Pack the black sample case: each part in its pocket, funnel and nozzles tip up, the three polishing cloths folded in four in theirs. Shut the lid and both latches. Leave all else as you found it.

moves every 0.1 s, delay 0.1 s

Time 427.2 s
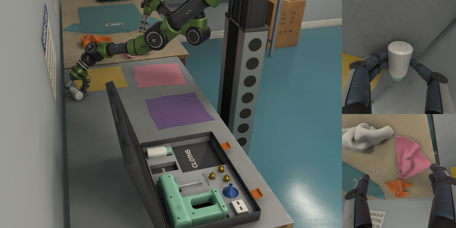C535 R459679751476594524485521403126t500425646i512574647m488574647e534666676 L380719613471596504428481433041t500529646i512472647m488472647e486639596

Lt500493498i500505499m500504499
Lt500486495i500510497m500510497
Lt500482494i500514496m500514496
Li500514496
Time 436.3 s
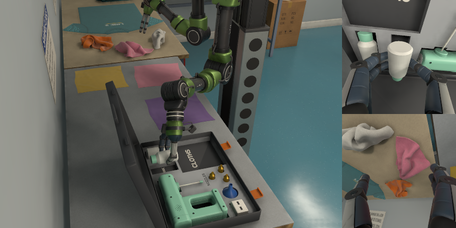C535 R459679751476594524485521403126t500425646i512574647m488574647e534667676 L495706481479598494527500404038t500527645i512473647m488473646e548667572

L500510500
L501510500
L501510501
L501510501
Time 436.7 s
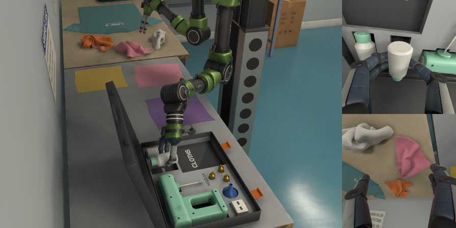C535 R459679751476594524485521403126t500425646i512574647m488574647e534667676 L495709480479598494527500404038t500527645i512473647m488473646e548667572

L501509500
L501509500
L501509500
L501508500
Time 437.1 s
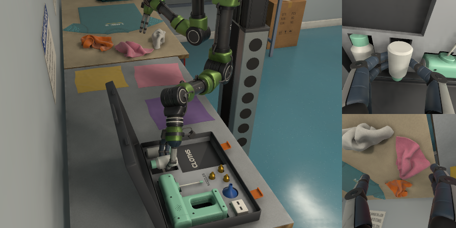C535 R459679751476594524485521403126t500425646i512574647m488574647e534667676 L495712480479598494527500404038t500527645i512473647m488473646e548667573

L501506500
L501504500
hold
L501501501
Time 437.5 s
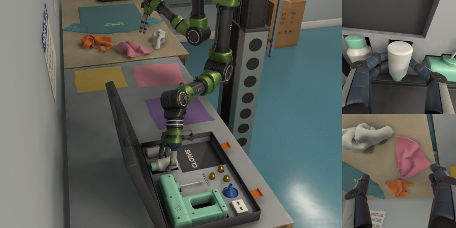C535 R459679751476594524485521403126t500425646i512574647m488574647e534667676 L495715480479598494527500404038t500527645i512473647m488473646e549667573

hold
hold
Lt500492498i500507498m500508498
Lt500499500i500500501m500500501
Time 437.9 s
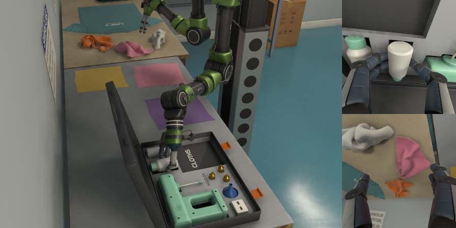C535 R459679751476594524485521403126t500425646i512574647m488574647e534666676 L495715480479598494527500404038t500528645i512473646m488473646e549667573

Lt500501500i500498500m500498500
Lt500502500i500497500m500497500
Lt500503499i500495500m500496499
Lt500503500m500496500
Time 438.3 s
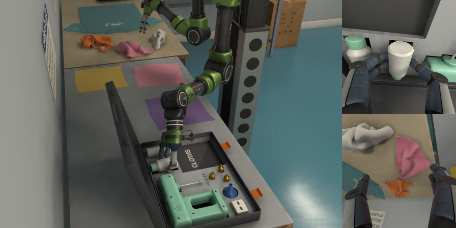C535 R459679751476594524485521403126t500425646i512574647m488574647e534667676 L495715480479598494527500404043t500531645i512472646m488470647e549667573

Li500495501
Li500495501
Li500494501
hold
Li500495501
Li500495501
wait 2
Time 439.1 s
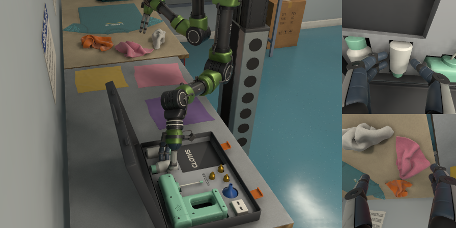C535 R459679751476594524485521403126t500425646i512574647m488574647e534667676 L495715480479598494527500404049t500533645i512467646m488467647e549667573

R500500500499501501500t500508500i500492500m500492500 L500499500
R500500499499502502500t500512500i500488500m500488500 L501498500
R499500498498505504500t500511500i500489500m500489500 L501496500
R498501496497507506500t500510499i500490499m500490499 L501493500i500499500
R497502494495510509500t500511500i500489500m500489500 L501491500t500501500i500502500
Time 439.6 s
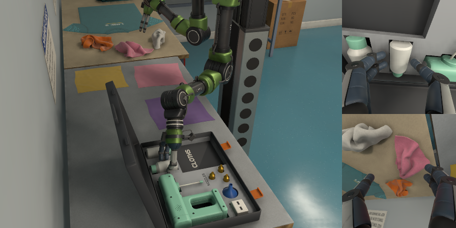C535 R458679750474594523482519404107t500437646i512561647m488561647e534667676 L495714480479598494527500404051t500533645i512464647m488467647e549667573

R495503493494513511500t500511500i500489500m500489500 L501489501
R493503491492515513500t500512500i500488500m500488500 L501486503500501501500i500503500
R492504490491517514500t500511500i500489500m500489500 L500484505t500501500
R491504489491518514500t500511500i500489500m500489500 L498483508500502500500
